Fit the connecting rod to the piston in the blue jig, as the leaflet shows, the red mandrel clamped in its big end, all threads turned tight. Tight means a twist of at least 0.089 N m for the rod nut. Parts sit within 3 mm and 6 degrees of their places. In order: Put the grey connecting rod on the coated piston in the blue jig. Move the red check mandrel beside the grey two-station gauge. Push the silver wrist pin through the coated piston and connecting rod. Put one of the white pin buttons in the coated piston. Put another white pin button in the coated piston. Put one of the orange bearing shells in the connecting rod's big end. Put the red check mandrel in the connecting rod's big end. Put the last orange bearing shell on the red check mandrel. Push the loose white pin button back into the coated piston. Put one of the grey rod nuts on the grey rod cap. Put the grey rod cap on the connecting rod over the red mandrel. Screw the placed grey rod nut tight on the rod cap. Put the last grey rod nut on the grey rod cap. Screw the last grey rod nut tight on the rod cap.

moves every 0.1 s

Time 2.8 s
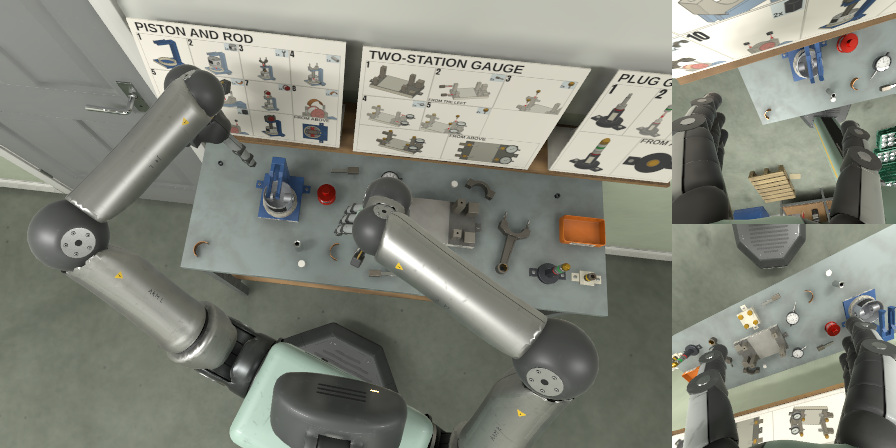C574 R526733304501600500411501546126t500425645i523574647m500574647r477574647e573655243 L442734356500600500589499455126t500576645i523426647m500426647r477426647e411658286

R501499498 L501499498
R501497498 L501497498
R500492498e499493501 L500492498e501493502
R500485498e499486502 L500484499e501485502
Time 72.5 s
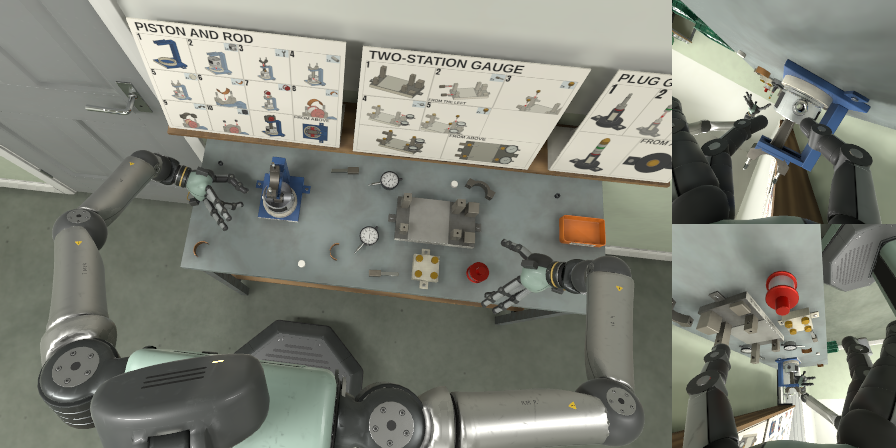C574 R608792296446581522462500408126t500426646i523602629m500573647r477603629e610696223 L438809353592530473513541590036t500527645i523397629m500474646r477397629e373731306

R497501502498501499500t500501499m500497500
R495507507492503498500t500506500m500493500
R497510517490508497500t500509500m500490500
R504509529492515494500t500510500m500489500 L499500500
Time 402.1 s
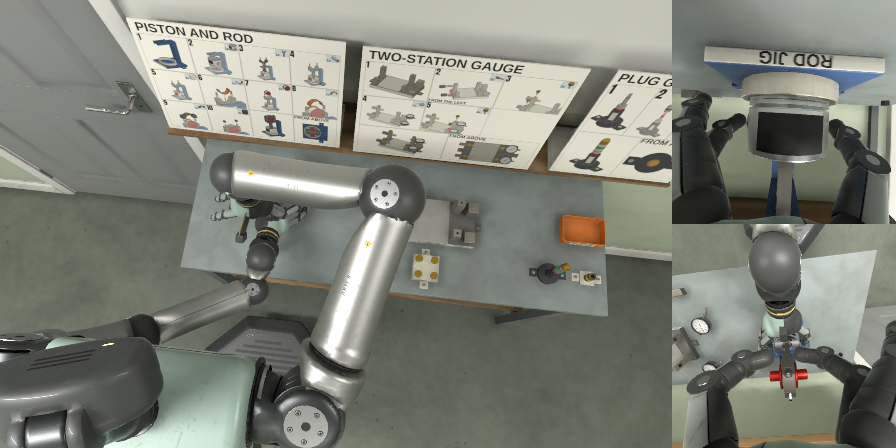C574 R461763325500600500401500515020t500481629i523602629m500518631r477602629e525664301 L464815354512549586401500514098t500562646i523415642m500446647r477415641e389777256

Lt500507500i500487492m500491500r500486492
Li500488491m500496499r500489492
Lt500500499i500490492r500490493
Lt500499500i500492494
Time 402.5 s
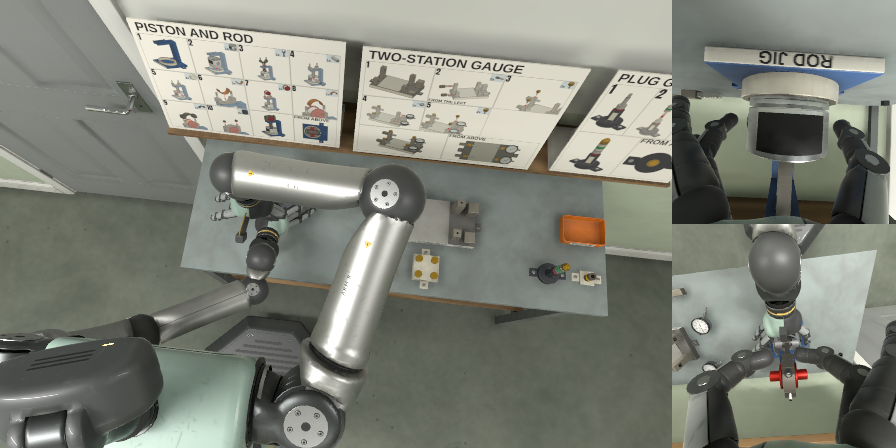C574 R461763325500600500401500515020t500481629i523602629m500518631r477602629e525664301 L464815354512549586401500514108t500566645i523401632m500440647r477403634e389777256

Lt500498499r500493494
Lt500497500r500496496
Lt500497500r500497497
Lt500497500
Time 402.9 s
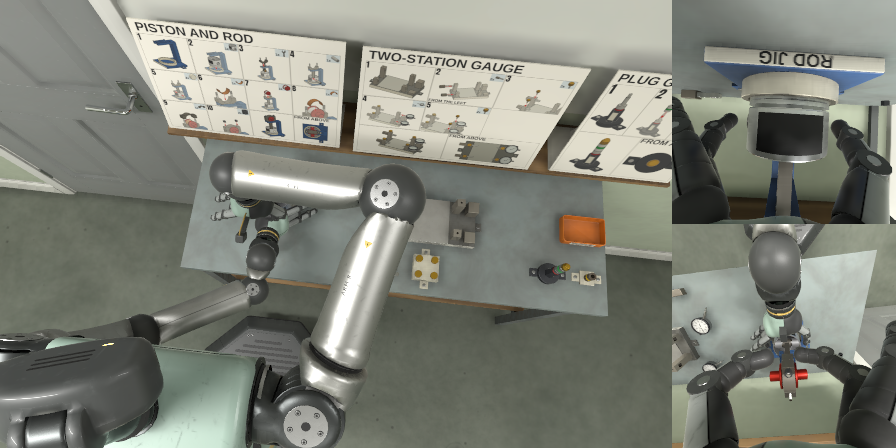C574 R461763325500600500401500515020t500481629i523602629m500518631r477602629e525664301 L464815354512549586401500514106t500564645i523397629m500440646r477398630e389777256

hold
L499497496
L498495491
L498492486
L497490482
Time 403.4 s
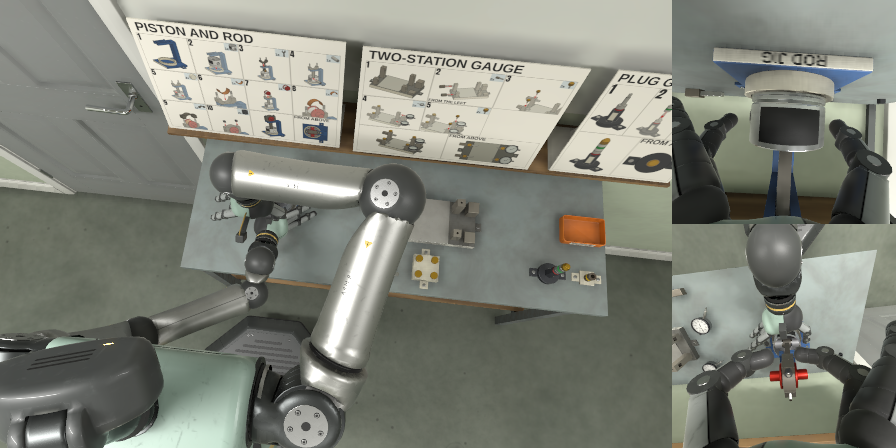C574 R461763325500600500401500515020t500481629i523602629m500518631r477602629e525664301 L464813351512549586401500514104t500561645i523398629m500440646r477397629e388778254

L497487480
L497486479
L497483478
L497479478
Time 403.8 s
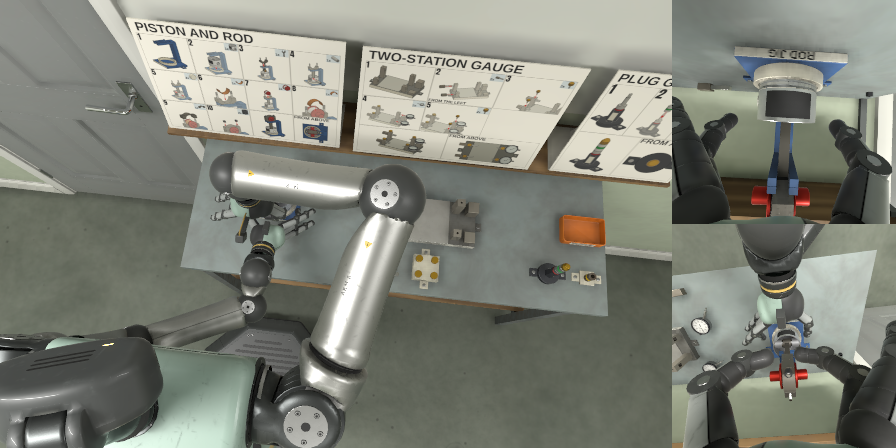C574 R461763325500600500401500515020t500481629i523602629m500518631r477602629e525664301 L463807342512549586401500514104t500561645i523398629m500440646r477397629e386779250

L497481481
L498486486
L499492491
L499496496e502501495
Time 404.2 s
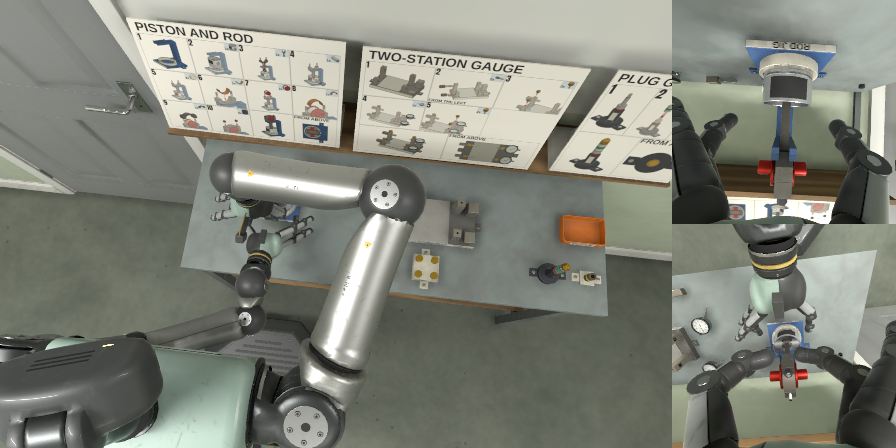C574 R461763325500600500401500515020t500481629i523602629m500518631r477602629e525664301 L462801336512549586401500514104t500561645i523398629m500440646r477397629e386779246

hold
hold
hold
hold
B500498500
